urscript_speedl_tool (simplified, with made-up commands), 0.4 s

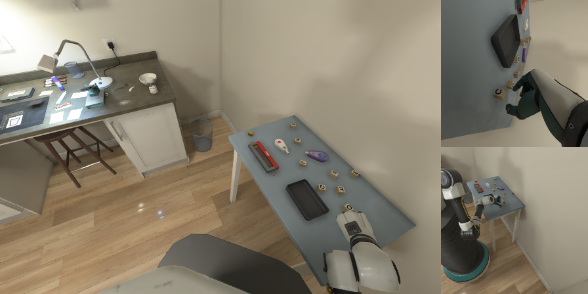R 451 625 167, 69 71 14, -20 0 98, 21, tips 15 22 124, 15 72 126, 6 43 74, -10 40 66, -21 39 60. Base. Head 18 50. Camera 1519, 0 76 64, 100 0 0

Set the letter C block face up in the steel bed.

speedl(in_tool([0.003, 0.000, 0.003, 0.00, -0.01, -0.02]), a=5)
rq_move(200)
set_thumb([0.000, 0.000, 0.000])
set_index([0.000, 0.000, 0.000])
set_middle([0.000, 0.000, 0.000])
set_ring([0.000, 0.000, 0.000])
set_little([0.000, 0.000, 0.000])
set_base([0.000, 0.000, 0.000])
set_head([0.00, 0.00])
